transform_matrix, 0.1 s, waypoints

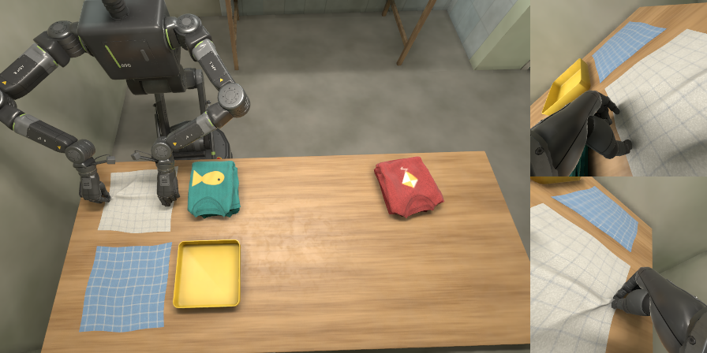R 528 -164 16, -2 3 -100, 99 -11 -3, 0, tips 14 42 126, 16 55 127, 6 45 63, -10 43 56, -22 42 51. L 536 81 15, 0 -4 -100, -100 7 -1, 37, tips 15 -11 124, 15 -82 126, 6 -43 75, -10 -40 66, -22 -39 60. Base. Camera 969 443 1074, -42 2 -91, 7 100 -1
right matrix: 0.112 0.993 -0.023 0.528 0.993 -0.112 0.035 -0.164 0.032 -0.027 -0.999 0.016; gripper: 0.000; thumb: 0.014 0.042 0.126; index: 0.016 0.055 0.127; middle: 0.006 0.045 0.063; ring: -0.010 0.043 0.056; little: -0.022 0.042 0.051
left matrix: -0.066 -0.998 0.003 0.536 -0.997 0.066 -0.037 0.081 0.037 -0.005 -0.999 0.015; gripper: 0.037; thumb: 0.015 -0.011 0.124; index: 0.015 -0.082 0.126; middle: 0.006 -0.043 0.075; ring: -0.010 -0.040 0.066; little: -0.022 -0.039 0.060
base: 0.000 0.000 0.000

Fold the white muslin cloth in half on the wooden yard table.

right matrix: 0.112 0.994 -0.019 0.528 0.993 -0.111 0.032 -0.164 0.030 -0.022 -0.999 0.030; thumb: 0.017 0.068 0.116; index: 0.021 0.029 0.116; middle: 0.006 0.045 0.062; ring: -0.010 0.043 0.055; little: -0.021 0.042 0.051
left matrix: -0.073 -0.997 -0.013 0.535 -0.997 0.073 -0.035 0.081 0.035 0.011 -0.999 0.012; index: 0.015 -0.082 0.125; little: -0.021 -0.039 0.060
base: 0.000 0.000 -0.001
